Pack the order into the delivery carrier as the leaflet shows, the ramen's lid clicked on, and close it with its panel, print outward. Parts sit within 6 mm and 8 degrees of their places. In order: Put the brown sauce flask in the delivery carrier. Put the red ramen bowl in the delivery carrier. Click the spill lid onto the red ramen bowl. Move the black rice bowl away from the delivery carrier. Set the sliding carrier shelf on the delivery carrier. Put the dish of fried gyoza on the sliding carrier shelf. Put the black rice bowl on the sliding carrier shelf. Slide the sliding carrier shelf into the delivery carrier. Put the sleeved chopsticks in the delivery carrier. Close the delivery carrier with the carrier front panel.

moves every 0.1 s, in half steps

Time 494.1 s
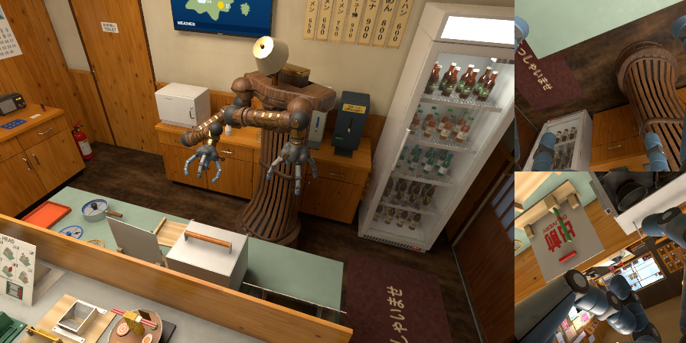C537 R428726546477561424502423437000t500534622i574500679m500532679r425500679e389740664 L547692504500600501401500489195t500610679i610500679m500390679r390500679e476650574

R444432573503500513500e460462546
R446432572503500513500e461458547
R447430573503500513500e461456550
R448430575503498513500e465456552
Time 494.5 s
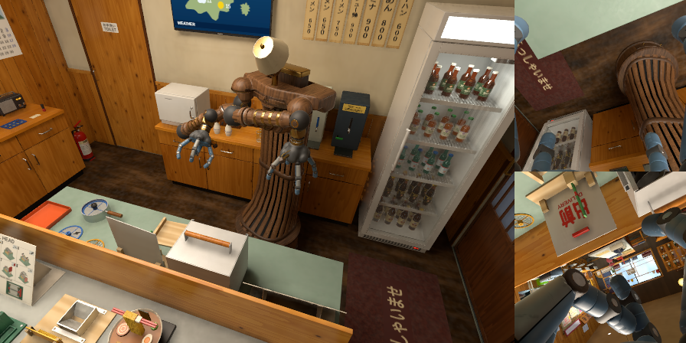C537 R416711562472560425510424436000t500534622i574500679m500532679r425500679e381731675 L547692504500600501401500489195t500610679i610500679m500390679r390500679e476650574

R450430573503498513500e467456553
R451430575503500516500e470452553
R453430573503500516500e469446562
R454428575503498516500e465420584
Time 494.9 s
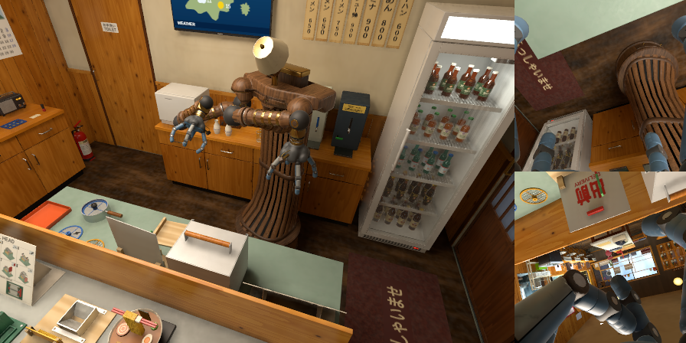C537 R405697577466558426519427435000t500534622i574500679m500532679r425500679e374720688 L546692504500600501401500489195t500610679i610500679m500390679r390500679e476650574

R455428576505498514500e469420589
R459428578505500514500
R461430577505500517500e486436581
R460430575505498517500e490424601
